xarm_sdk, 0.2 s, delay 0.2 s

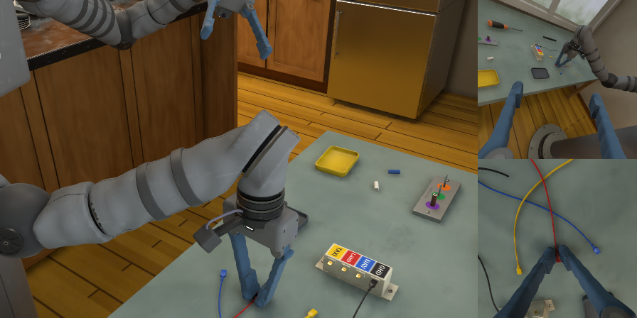R 607 -41 13, 0 0 -100, -94 35 0, 7. L 438 371 257, 38 -81 -44, -72 -56 40, 124. Camera 748 -556 571, -27 81 -52, 95 31 0
right.set_servo_cartesian([607.4, -41.4, 12.8, -180.0, -0.2, -110.8])
right.set_gripper_position(50)
left.set_servo_cartesian([437.7, 370.8, 257.5, 137.8, -53.1, -16.2])
left.set_gripper_position(850)

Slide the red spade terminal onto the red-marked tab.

right.set_servo_cartesian([642.3, -37.7, 52.1, -179.4, 4.0, -109.1])
right.set_gripper_position(46)
left.set_servo_cartesian([438.0, 370.7, 257.4, 137.8, -53.1, -16.2])
